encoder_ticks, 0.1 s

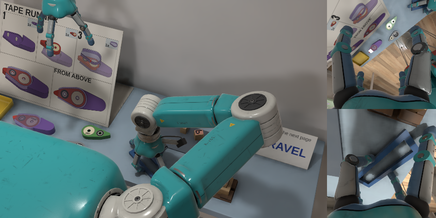R joints 89 49 -97 118 -97 67 120, 372 -150 813, 0 0 -100, -85 53 0, 40, tips 0 -26 122, 89 0 114, 0 28 122, -89 0 114. L joints 121 46 -84 83 -57 96 -27, 451 105 1140, 0 0 -100, 0 -100 0, 126, tips 0 73 123, 73 0 123, 0 -73 123, -73 0 123. Torso joints 389. Camera -290 -435 1809, 64 24 -73, 35 -94 0
3057,2603,948,3395,950,2809,3413,40,0,-26,122,89,0,114,0,28,122,-89,0,114,3428,2572,1092,2996,1394,3146,1744,126,0,73,123,73,0,123,0,-73,123,-73,0,123,389

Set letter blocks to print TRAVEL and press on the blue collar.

3067,2617,957,3405,965,2817,3407,26,0,-1,108,86,0,117,0,-8,100,-84,0,118,3428,2572,1092,2996,1394,3146,1745,126,0,73,123,73,0,123,0,-73,123,-73,0,123,389
